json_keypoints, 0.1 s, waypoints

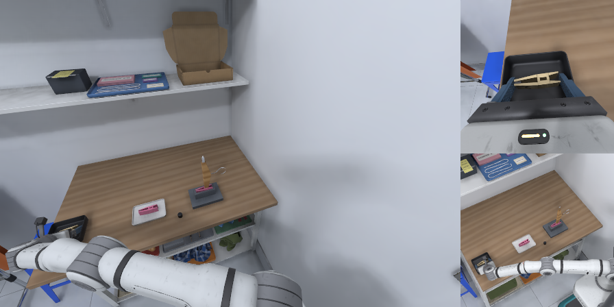R 654 609 19, 75 -2 -66, -3 -100 0, 90. Base. Camera 4 117 768, 73 -30 -61, -38 -92 0
{"arm": {"points": [564.0, 611.9, 98.3, 656.0, 664.2, 19.4, 652.8, 554.3, 19.4]}, "base": [0.0, 0.0, 0.000]}

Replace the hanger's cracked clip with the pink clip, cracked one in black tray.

{"arm": {"points": [562.7, 612.1, 108.3, 654.3, 663.9, 28.6, 651.3, 554.0, 29.5]}, "base": [-0.5, 0.0, 0.000]}
